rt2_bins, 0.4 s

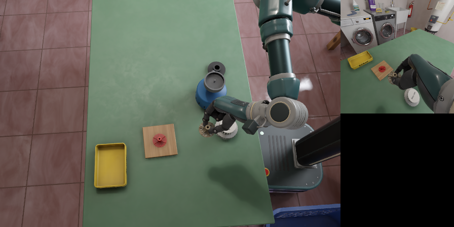R 535 112 183, 41 31 -86, 59 -81 -1, 2, tips 15 35 124, 16 58 125, 7 45 63, -10 42 56, -22 42 51. Base. Camera 636 352 915, 1 -35 -94, -100 -3 0

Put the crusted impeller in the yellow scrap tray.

0 128 129 128 128 128 128 255 128 128 128 128 128 128 128 128 128 128 128 128 128 128 128 147 133 172
